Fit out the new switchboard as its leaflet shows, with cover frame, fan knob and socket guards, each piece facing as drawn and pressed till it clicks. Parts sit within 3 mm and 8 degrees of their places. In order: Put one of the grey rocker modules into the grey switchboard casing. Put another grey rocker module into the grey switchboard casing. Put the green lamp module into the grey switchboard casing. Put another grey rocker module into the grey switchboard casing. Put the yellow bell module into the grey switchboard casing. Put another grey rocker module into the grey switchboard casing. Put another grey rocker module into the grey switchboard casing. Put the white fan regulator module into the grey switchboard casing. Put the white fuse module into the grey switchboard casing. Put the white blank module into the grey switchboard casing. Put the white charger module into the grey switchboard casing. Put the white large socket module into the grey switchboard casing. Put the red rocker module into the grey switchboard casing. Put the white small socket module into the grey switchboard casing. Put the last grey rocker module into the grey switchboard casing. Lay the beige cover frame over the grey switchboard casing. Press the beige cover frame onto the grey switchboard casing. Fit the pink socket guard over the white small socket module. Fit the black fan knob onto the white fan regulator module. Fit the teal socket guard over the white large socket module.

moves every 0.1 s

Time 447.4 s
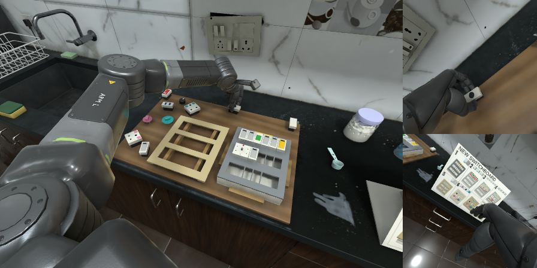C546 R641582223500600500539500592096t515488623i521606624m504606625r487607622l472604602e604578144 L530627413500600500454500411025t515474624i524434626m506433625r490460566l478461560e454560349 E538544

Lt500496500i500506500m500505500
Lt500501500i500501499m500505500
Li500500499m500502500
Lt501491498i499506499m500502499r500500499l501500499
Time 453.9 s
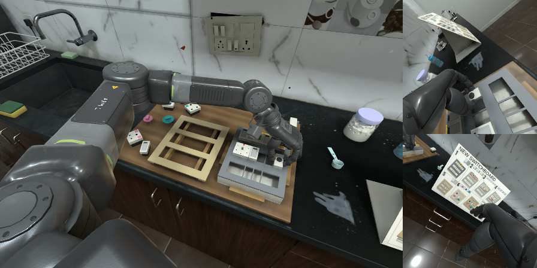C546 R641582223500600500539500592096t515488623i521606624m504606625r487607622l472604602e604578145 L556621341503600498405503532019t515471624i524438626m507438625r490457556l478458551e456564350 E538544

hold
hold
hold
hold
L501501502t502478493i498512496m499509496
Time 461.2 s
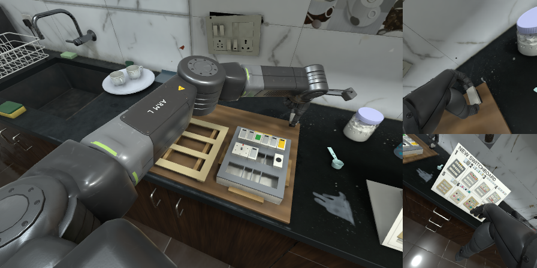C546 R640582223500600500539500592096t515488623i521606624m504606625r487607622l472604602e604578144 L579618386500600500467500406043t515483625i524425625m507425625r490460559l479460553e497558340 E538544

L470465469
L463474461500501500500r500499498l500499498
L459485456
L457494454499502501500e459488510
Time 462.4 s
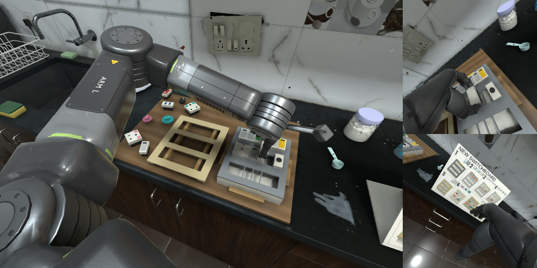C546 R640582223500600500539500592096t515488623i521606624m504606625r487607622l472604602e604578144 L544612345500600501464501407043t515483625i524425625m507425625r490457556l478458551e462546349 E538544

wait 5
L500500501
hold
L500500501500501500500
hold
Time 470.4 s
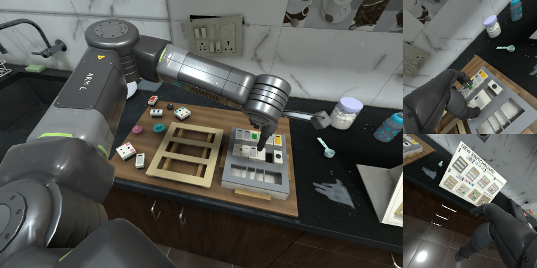C546 R640582223500600500539500592096t515488623i521606624m504606625r487607622l472604602e604578144 L541604347499600501458500409059t515490624i524416625m506416625r490460566l479461559e457543349 E538544

L468499523500512500500
L457500530499516500500
L450500534499518500500e427508483
L445500538499520500500e427510476
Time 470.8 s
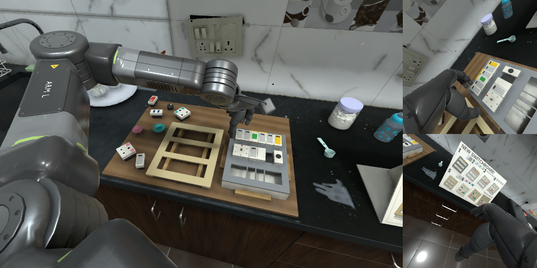C546 R641582223500600500539500592096t515488623i521606624m504606625r487607622l472604602e604578144 L523604359499600500438500421059t515490624i524416625m506416625r490460566l479461559e432547344 E538544

L445499538500521500500e436512472
L446500538500521500500e445513470
L446500538500520500500e456511472
L446500538500520500500
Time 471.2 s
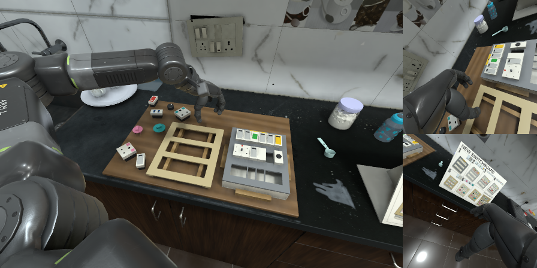C546 R641582223500600500539500592096t515488623i521606624m504606625r487607622l472604602e604578144 L500604374500600500419500442059t515490624i524416625m506416625r490460566l479461559e410552333 E538544

L445499539500521500500
L446500538500521500500
L446501539500521500500
L447506538500521500500
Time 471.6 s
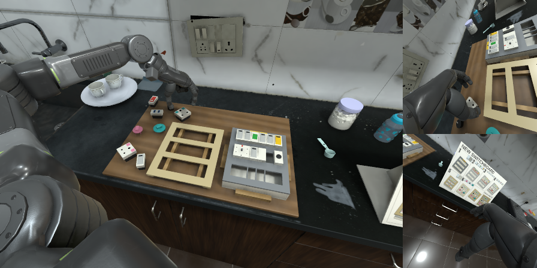C545 R641582223500600500539500592096t515488623i521606624m504606625r487607622l472604602e604578144 L478604389500600500406500467059t515490624i524416625m506416625r490460566l479461559e403554327 E538544

L448511537500521500500
L450520536500521500500
L455528533500519501500e525502521
L464532527501515501500e527503520
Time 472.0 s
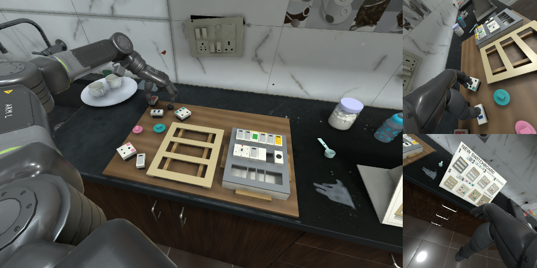C546 R641582223500600500539500592096t515488623i521606624m504606625r487607622l472604602e604578144 L458613402500600499400500494059t515490624i524416625m506416625r490460566l479461559e409555332 E538544

L473530520501510500500
L484523511501506500500
L493515505
L498507502500501501500
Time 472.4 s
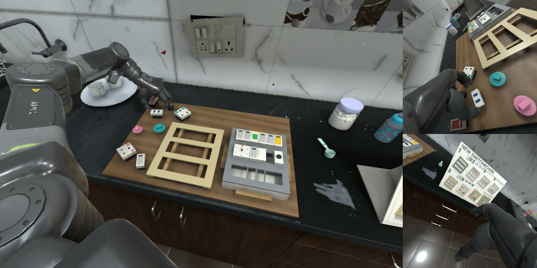C546 R641582223500600500539500592096t515488623i521606624m504606625r487607622l472604602e604578144 L452622407501600500400501502059t515490624i524416625m506416625r490460566l479461559e417558337 E538544

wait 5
L501499500
hold
hold
L501499500
hold
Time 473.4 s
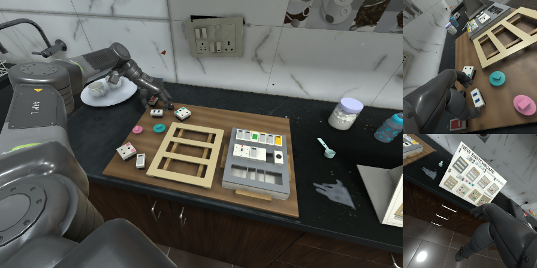C546 R641582223500600500539500592096t515488623i521606624m504606625r487607622l472604602e604578144 L452622407500600500400500502059t515490624i524416625m506416625r490460566l479461559e417558337 E538544

hold
L499502499
L498504499501499500500
L499508499
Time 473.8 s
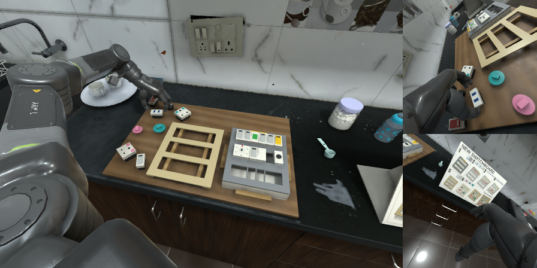C546 R641582223500600500539500592096t515488623i521606624m504606625r487607622l472604602e604578144 L451623406500600500400500501059t515490624i524416625m506416625r490460566l479461559e417559337 E538544

L500510500
L501509500
L501506500
L501503500
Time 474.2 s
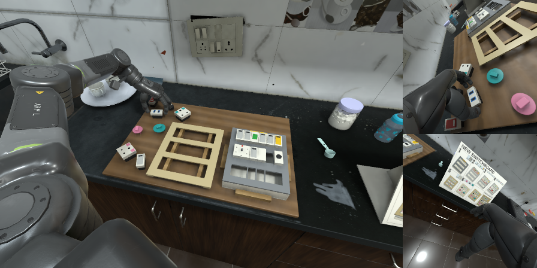C546 R641582223500600500539500592096t515488623i521606624m504606625r487607622l472604602e604578144 L451627406500600500400500501059t515490624i524416625m506416625r490460566l479461559e417560337 E538544

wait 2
Lt500497500i500503500m500503500
Lt500495500i500505500m500505500
Lt500495500i500505500m500505500
L500500500t500496500i500505500m500505500
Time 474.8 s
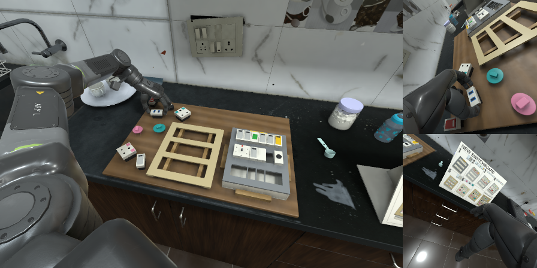C546 R641582223500600500539500592096t515488623i521606624m504606625r487607622l472604602e604578144 L451627406500600501400500501051t515486624i524420625m506420626r490460566l479461559e417560337 E538544

Lt500496500i500505500m500505500
Lt500496500i500505500m500505500
Lt500501500i500505500m500501500
Lt500496500i499502500m500502499
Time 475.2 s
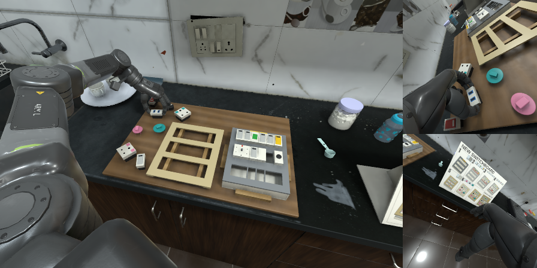C546 R641582223500600500539500592096t515488623i521606624m504606625r487607622l472604602e604578144 L451627406500600501400500501046t515486625i524425626m506424626r490460566l479461559e417560337 E538544

Lt500486498i499505499m500506498r500500498l500500498
Lt501477495i499508498m500510497r500500497
L501498500t502476495i499510498m500511497l501500497
L502493500t502476495i499512498m500513497r500500497
L504485498500499500500r500500497l501499498
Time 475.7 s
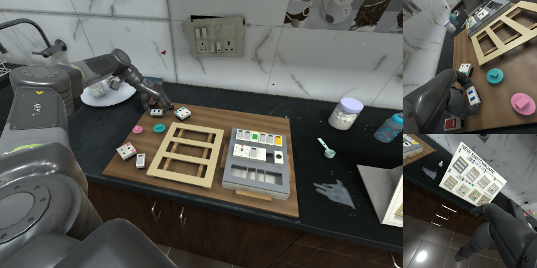C546 R641582223500600500539500592096t515488623i521606624m504606625r487607622l472604602e604578144 L451626406500600500400500501043t515482624i524425625m506425625r490460563l479461557e417560337 E538544

L512474493500496500500l500500498
L521465487500492500500r500500497l500500498
L533464480500487500500
L543468473500483500500r500499497l500499498
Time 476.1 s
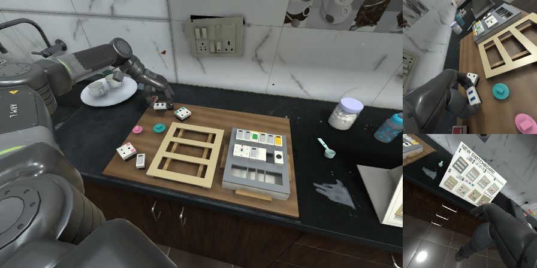C546 R641582223500600500539500592096t515488623i521606624m504606625r487607622l472604602e604578144 L459614401500600501400500490043t515483624i524425625m506425625r490460559l479460554e409556331 E538544

L551479469500480500500
L555489467499479500500
L557496465499478499500r500499498l500499498
L557499465500478499500e503496504
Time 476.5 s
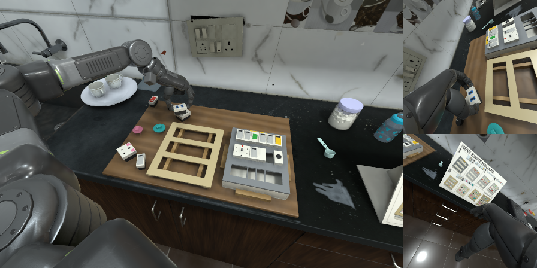C546 R641582223500600500539500592096t515488623i521606624m504606625r487607622l472604602e604578144 L481609389499600500407499462043t515483624i524425625m506425625r490459557l478459552e404555327 E538544

Re499499498 L556500465500478499500e512492510
L556499466500478500500r500498499
L556500465499477500500
L557500465499477499500
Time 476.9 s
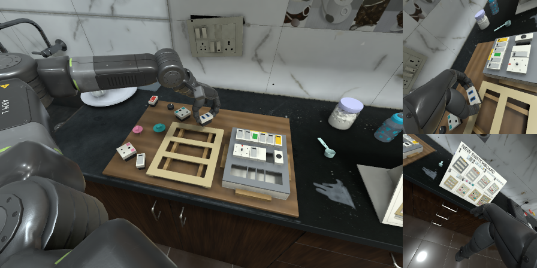C546 R641582223500600500539500592096t515488623i521606624m504606625r487607622l472604602e604578144 L504608375499600500423499436043t515483624i524425625m506425625r490457556l478458551e412551334 E538544

L556500466500477499500
L557499466500477500500e563489529
L555500467500477500500e571489525
L555500467500478499500e577490519
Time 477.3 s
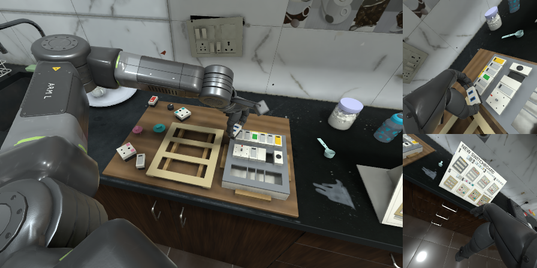C546 R641583223500600500539500592096t515488623i521606624m504606625r487607622l472604602e604578144 L527609361499600500447499415043t515483624i524425625m506425625r490457556l478458551e436547345 E538544

L552500468500479499500e579493511
L548500470500480500500e575495504
L538505476500484500500e562500499
L527509483500489500500
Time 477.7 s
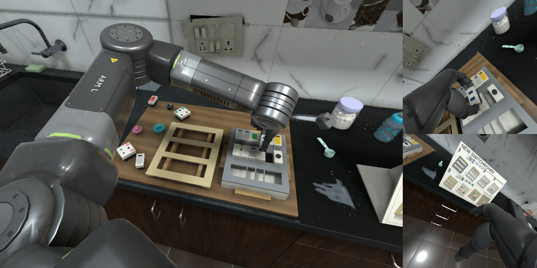C546 R641582223500600500539500592096t515488623i521606624m504606625r487607622l472604602e603578144 L546610349500600500472500404043t515483624i524425625m506425625r490457556l478458551e465545349 E538544

L514511491500494500500
L505508496500497500500
L500504499
L500501500
